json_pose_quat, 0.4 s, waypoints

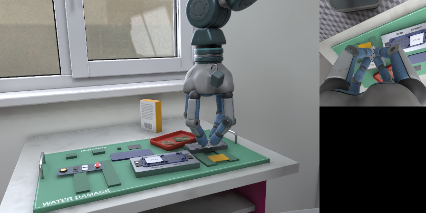R 419 122 65, 0 0 -100, 79 62 0, 12, tips 0 -15 158, 18 0 158, 0 16 158, -21 0 158. Camera -116 274 246, 98 -9 -20, -10 -99 -3
{"arm": {"position": [0.419, 0.122, 0.065], "rotation": [0.001, -0.437, -0.900, 0.000], "gripper": 0.012, "thumb": [0.000, -0.015, 0.158], "index": [0.018, 0.000, 0.158], "middle": [0.000, 0.016, 0.158], "ring": [-0.021, 0.000, 0.158]}}

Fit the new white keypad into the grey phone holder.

{"arm": {"position": [0.409, 0.187, 0.063], "rotation": [0.004, -0.604, -0.797, -0.001], "gripper": 0.009, "thumb": [0.000, -0.014, 0.157], "index": [0.015, 0.000, 0.157], "middle": [0.000, 0.014, 0.157], "ring": [-0.019, 0.000, 0.157]}}
